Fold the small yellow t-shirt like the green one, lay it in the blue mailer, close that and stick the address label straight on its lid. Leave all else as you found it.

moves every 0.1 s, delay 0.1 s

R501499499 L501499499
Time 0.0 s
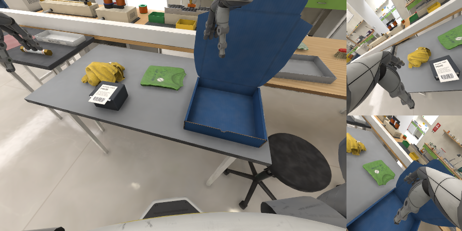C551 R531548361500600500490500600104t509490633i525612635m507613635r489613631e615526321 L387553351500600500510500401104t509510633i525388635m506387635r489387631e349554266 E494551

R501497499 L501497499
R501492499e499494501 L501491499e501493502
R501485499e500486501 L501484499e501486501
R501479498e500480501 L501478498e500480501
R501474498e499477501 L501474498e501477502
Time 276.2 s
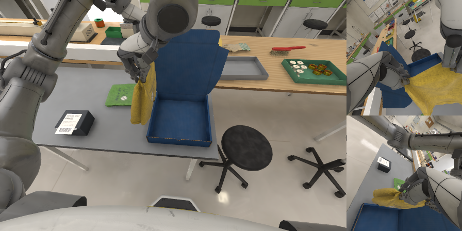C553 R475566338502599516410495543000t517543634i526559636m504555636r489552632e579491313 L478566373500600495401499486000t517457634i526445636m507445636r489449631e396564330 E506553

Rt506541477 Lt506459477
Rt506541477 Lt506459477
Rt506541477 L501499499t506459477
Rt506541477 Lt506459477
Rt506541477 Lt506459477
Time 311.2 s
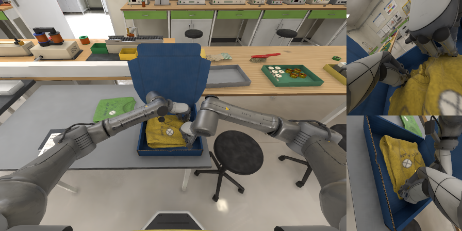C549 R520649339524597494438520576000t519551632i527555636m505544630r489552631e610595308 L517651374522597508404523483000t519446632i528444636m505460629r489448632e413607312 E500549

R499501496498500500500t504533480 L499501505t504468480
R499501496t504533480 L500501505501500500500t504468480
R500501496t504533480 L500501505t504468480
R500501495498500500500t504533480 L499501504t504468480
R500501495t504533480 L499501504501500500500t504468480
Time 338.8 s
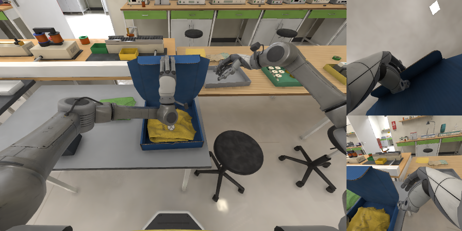C549 R553589394433574500500500600040t514523634i525578635m507578635r489580632e629579297 L496573391497468595499595532016t516464633i524432635m504431635r489431632e418586327 E500549

L499500499t499506501i500496500m502495500r500495499
L499499499i500496500m502495500
Lr500497499
Lt499504500i500497500m501496500r500497499
L499499499t499506500i500496500m501494500r500496499
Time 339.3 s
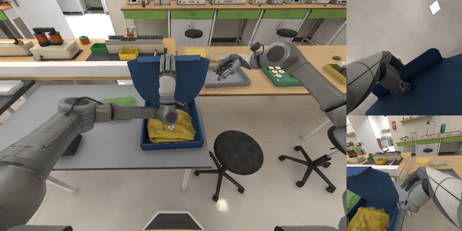C549 R553589394433574500500500600040t514523634i525578635m507578635r489580632e630579297 L496573391497468595499595532029t515470634i525425635m507424635r489423631e418586326 E500549

Lm500495500r500497500
Lm499500501
Lt499503500i500498500m499500501r500499501
L499498498t499504499i500496499m499500500r500499501
hold
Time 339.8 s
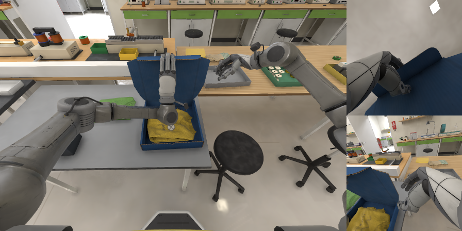C549 R553589394433574500500500600040t514523634i525578635m507578635r489580632e630579297 L496573391497468595499595532040t514476634i525419635m507420636r489419631e418586326 E500549

Lt500502500i500498500
Li500500501
Li500502501
hold
Li500504500
hold
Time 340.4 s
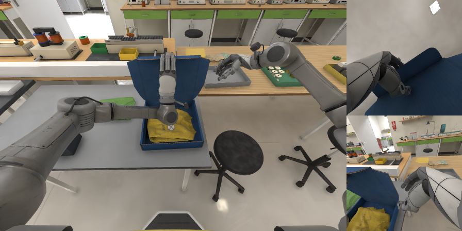C549 R553589394433574500500500600040t514523634i525578635m507578635r489580632e630578297 L496572390497468595499595532045t514479634i525416635m506420635r489419631e418586326 E500549

L499498499499500499500t500503500i500501500m500497500r500497500
L499497498496501499500
L499495497493501500500
L498492495491500500500i499499500
L499490494489500499500
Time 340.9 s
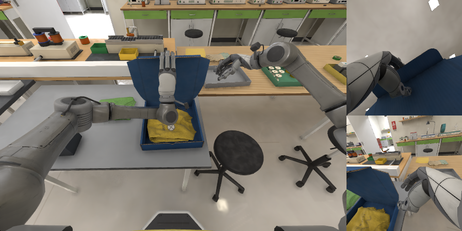C549 R553589394433574500500500600040t514523634i525578635m507578635r489580632e630579297 L496571390497476597499597524049t513482634i525417635m507417635r489416631e416585326 E500549

L499489492487501499500i500499500
L498488487486501500500e488493499
L496487480486501500500e488493499
L494488476486501500500t500497500i500503500m500503500r500503500e487496497
L493490475486502500500t501491499i500505500m500502500e487497496
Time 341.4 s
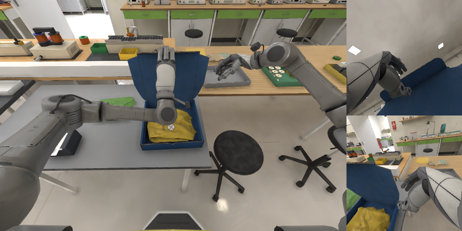C549 R553589394433574500500500600040t514523634i525578635m507578635r489580632e630578297 L495566383499502600500600498049t513482634i525416635m507417635r489416631e410582325 E500549

L491492478488505499500t500499500i500501500m500501500r500501500
R499499499 L489496484491508499500t500496500i500502500m500501500r500501500
L487498488493511499500t500503500i500499500
R499498500 L485498489494513498500
R499497500 L485498490494513498500
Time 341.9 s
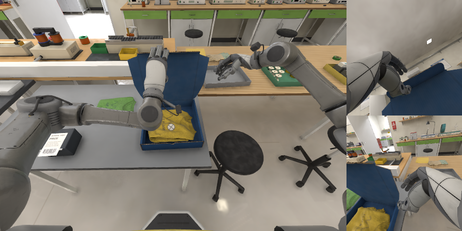C549 R553589394433574500500500600040t514523634i525578635m507578635r489580632e630579297 L491565374513522597499598478042t514478634i525419635m506419635r489418631e398579321 E500549

R499497499 L484499491493513499500e464482482
R499497499 L484499492493513499500e461478480
R499497499 L483499493493513498500i500501500e464477478
R499497500 L482500495493513498500e464477475
R499497500 L482500496494514499500
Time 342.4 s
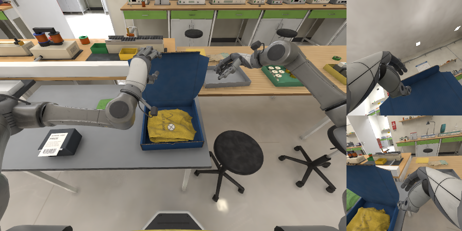C549 R553588394433574500500500600040t514523634i525578635m507578635r489580632e630578298 L483565370537534587495594466044t514479634i525419635m506419635r489419631e378570311 E500549

R499496499 L482499497493512498500r500502500
R500496499500500501500 L482499499491509497500t500492499i500504499m500502499
R500497500500501502500 L482500499490505495500t500499500i500501500m500501500r500501500
R500497500500501503500 L482500500490500493500t500495500i500503500m500501500r500501500e487491485
R500497500501501504500 L481501501489497492500t501487498i499508499m500504500e490491488
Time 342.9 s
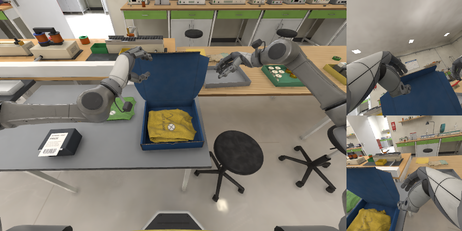C549 R553587395432573500501501600040t514523634i525578635m507578635r489580632e630578298 L475566369552543573494588452038t514476634i525422635m506421635r489420631e364560297 E500549

R501497500501501504500 L479501502488497492500t500499500i500501500m500500501e491491487
R500497499500501504500 L479501502488497492500t499505500i500497500m500500501e490490486
R500495499500501504500 L478501502488496492500t498509501
R500495500500501504500 L478502502488496493500
R500496501500501504500 L478502502489497493500
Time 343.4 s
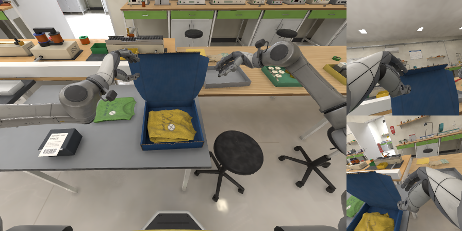C549 R554585395426567502502500600040t514523634i525578635m507578635r489580632e630580297 L463568371556551566511574433039t514476634i525421635m506421636r489421631e358554289 E500549

R500496501500501504500 L478502503489497492500
R500496500501501504500 L479502504488496492500
R500496500501501503500 L480502504488496492500
R501496500500501503500 L481502504488496493500e495485490
R501495500500501504500r500498500 L483503505488497493500t500498500i500502500m500502499r500502500e497486492
